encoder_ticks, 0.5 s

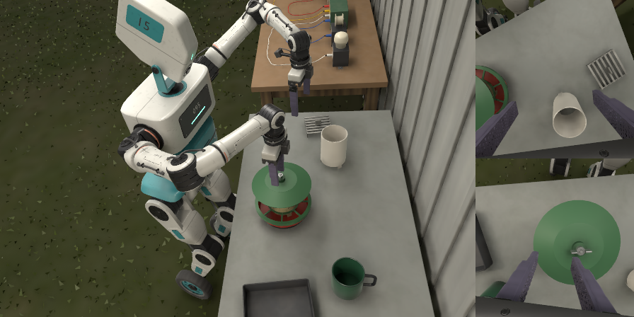R joints 111 22 -98 88 -71 91 -120, 470 -73 1037, 0 0 -100, -9 100 0, 56. L joints 137 49 -124 102 119 -89 43, 434 271 1076, 0 0 -100, 0 100 0, 128. Torso joints 358. Base. Camera 854 -876 2049, -39 59 -71, 90 42 -14
3307,2294,937,3049,1241,3084,681,56,3603,2610,641,3207,3402,1037,2543,128,358,0,0,2048

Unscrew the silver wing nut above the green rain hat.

3290,2209,927,3034,1238,3046,727,56,3582,2628,637,3220,3374,1053,2540,128,358,0,0,2048
